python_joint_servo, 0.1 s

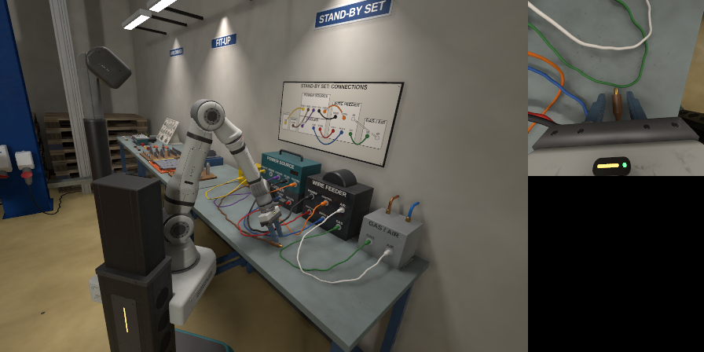R joints 47 11 137 -59 28 111, 264 -351 51, -13 -46 -88, -96 27 0, 38. Torso joints 439. Base. Camera -637 -457 616, 93 19 -31, 23 -97 7
arm.servo_j([0.820, 0.199, 2.396, -1.026, 0.493, 1.934])
arm.gripper.move(0.038)
torso.move(0.439)
base.move(0.000, 0.000, 0.000)

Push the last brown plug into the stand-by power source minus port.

arm.servo_j([0.790, 0.229, 2.416, -1.085, 0.485, 2.029])
